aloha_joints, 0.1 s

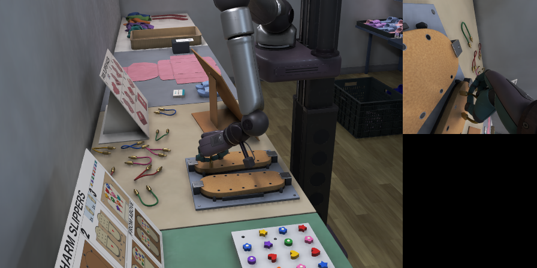R joints -53 73 17 94 102 -71 -67, 343 269 51, 0 -64 -77, 100 0 0, 0, tips 16 37 105, 19 54 108, 7 45 67, -10 42 59, -22 40 54. Torso joints 825. Base. Camera 495 1451 689, -10 -90 -42, -99 13 -4
[-0.918, 1.266, 0.300, 1.638, 1.785, -1.240, -1.161, 0.00, 0.016, 0.037, 0.105, 0.019, 0.054, 0.108, 0.007, 0.045, 0.067, -0.010, 0.042, 0.059, -0.022, 0.040, 0.054, 0.825, 0.000, 0.000, 0.000]

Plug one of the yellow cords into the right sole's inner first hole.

[-0.914, 1.262, 0.302, 1.643, 1.786, -1.236, -1.169, 0.00, 0.017, 0.031, 0.106, 0.018, 0.062, 0.107, 0.007, 0.045, 0.069, -0.010, 0.040, 0.063, -0.022, 0.040, 0.056, 0.824, 0.000, 0.000, 0.000]
